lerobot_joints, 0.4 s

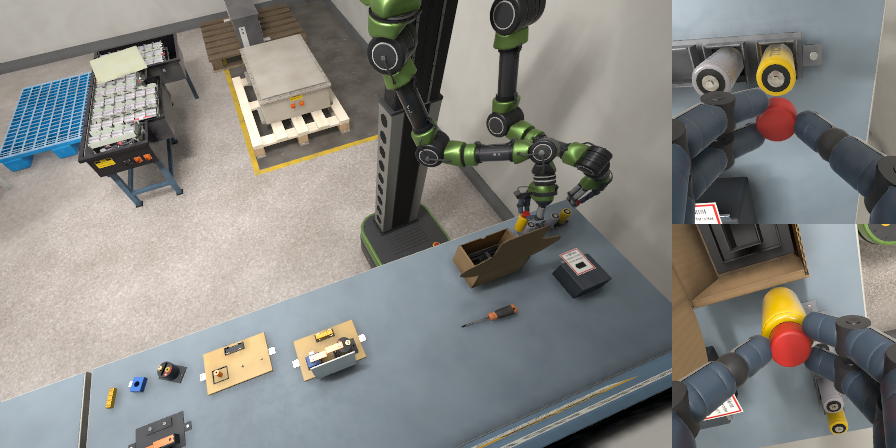R joints -39 22 93 -31 -88 -134, 544 83 229, 0 1 -100, -97 23 0, 16, tips 0 -15 144, 12 19 147, -12 19 147. L joints 9 11 95 -37 -89 -116, 540 360 146, 1 0 -100, 21 98 0, 15, tips 0 14 145, 12 -17 147, -12 -18 147. Torso joints 783. Base. Camera 956 -722 1196, -56 17 -82, 38 92 -7
{"right_j1.pos": -39.2, "right_j2.pos": 22.4, "right_j3.pos": 92.7, "right_j4.pos": -30.7, "right_j5.pos": -88.0, "right_j6.pos": -133.7, "right_grip.pos": 13, "right_thumb_x.pos": 0.0, "right_thumb_y.pos": -14.7, "right_thumb_z.pos": 144.2, "right_index_x.pos": 11.5, "right_index_y.pos": 18.9, "right_index_z.pos": 147.0, "right_middle_x.pos": -11.5, "right_middle_y.pos": 18.8, "right_middle_z.pos": 147.4, "left_j1.pos": 9.0, "left_j2.pos": 10.7, "left_j3.pos": 95.2, "left_j4.pos": -36.6, "left_j5.pos": -88.8, "left_j6.pos": -116.0, "left_grip.pos": 12, "left_thumb_x.pos": 0.0, "left_thumb_y.pos": 14.2, "left_thumb_z.pos": 145.2, "left_index_x.pos": 11.5, "left_index_y.pos": -17.3, "left_index_z.pos": 147.1, "left_middle_x.pos": -11.5, "left_middle_y.pos": -18.1, "left_middle_z.pos": 147.1, "t1.pos": 782.7, "forward.pos": 0.0, "left.pos": 0.0, "turn_left.pos": 0.0}

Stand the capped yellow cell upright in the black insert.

{"right_j1.pos": -29.0, "right_j2.pos": 16.4, "right_j3.pos": 93.0, "right_j4.pos": -35.1, "right_j5.pos": -88.3, "right_j6.pos": -122.7, "right_grip.pos": 1, "right_thumb_x.pos": 0.0, "right_thumb_y.pos": -4.6, "right_thumb_z.pos": 140.6, "right_index_x.pos": 11.5, "right_index_y.pos": 9.1, "right_index_z.pos": 143.6, "right_middle_x.pos": -11.5, "right_middle_y.pos": 6.9, "right_middle_z.pos": 143.1, "left_j1.pos": 7.9, "left_j2.pos": 11.1, "left_j3.pos": 93.9, "left_j4.pos": -36.7, "left_j5.pos": -88.5, "left_j6.pos": -115.4, "left_grip.pos": 0, "left_thumb_x.pos": 0.0, "left_thumb_y.pos": 7.4, "left_thumb_z.pos": 142.9, "left_index_x.pos": 11.5, "left_index_y.pos": -9.1, "left_index_z.pos": 144.6, "left_middle_x.pos": -11.5, "left_middle_y.pos": -13.6, "left_middle_z.pos": 146.0, "t1.pos": 782.8, "forward.pos": 0.0, "left.pos": 0.0, "turn_left.pos": 0.0}
